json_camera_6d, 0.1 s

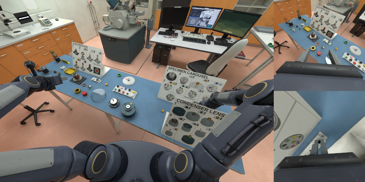R 493 185 741, 0 63 78, 36 72 -59, 9. L -474 -71 571, -20 -25 95, 97 -19 16, 66. Base. Camera 727, 0 -64 -77
{"right": {"position": [0.493, 0.185, 0.741], "rotation": [0.933, -0.277, 0.228, 0.359, 0.724, -0.589], "gripper": 0.009}, "left": {"position": [-0.474, -0.071, 0.571], "rotation": [-0.140, -0.951, -0.277, 0.970, -0.188, 0.156], "gripper": 0.066}, "base": [0.000, 0.000, 0.000]}

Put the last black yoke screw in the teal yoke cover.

{"right": {"position": [0.493, 0.182, 0.737], "rotation": [0.933, -0.278, 0.227, 0.359, 0.724, -0.589], "gripper": 0.000}, "left": {"position": [-0.474, -0.071, 0.571], "rotation": [-0.140, -0.951, -0.277, 0.970, -0.188, 0.156], "gripper": 0.066}, "base": [0.000, 0.000, 0.000]}
